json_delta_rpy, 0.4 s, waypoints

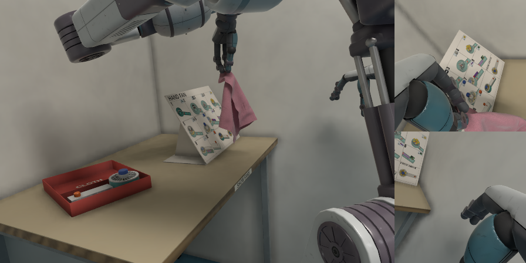R 512 -397 179, 34 5 -94, 93 15 34, 119, tips 21 -14 152, 30 130 154, 6 130 154. L 571 48 348, 0 1 -100, -100 -10 0, 0, tips 22 -50 151, 30 -69 154, 6 -68 153. Base. Camera -432 378 358, 96 -20 -21, -22 -97 -8

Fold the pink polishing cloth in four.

{"right": {"position": {"x": 0.0, "y": 0.9, "z": 1.2}, "rotation": {"roll": 0.0, "pitch": -0.1, "yaw": 0.0}, "thumb": {"thumb_x": -0.1, "thumb_y": 0.1, "thumb_z": 0.0}, "index": {"index_x": 0.0, "index_y": -0.1, "index_z": 0.0}, "middle": {"middle_x": 0.0, "middle_y": -0.1, "middle_z": 0.0}}, "left": {"position": {"x": 1.5, "y": -16.4, "z": -36.2}, "rotation": {"roll": -0.3, "pitch": -0.2, "yaw": -0.3}, "thumb": {"thumb_x": 0.4, "thumb_y": -4.8, "thumb_z": -1.6}, "index": {"index_x": -0.5, "index_y": 7.3, "index_z": -2.6}, "middle": {"middle_x": 0.0, "middle_y": -0.8, "middle_z": 0.0}}, "base": {"forward": 0.1, "left": 0.1, "turn_left": 0.0}}
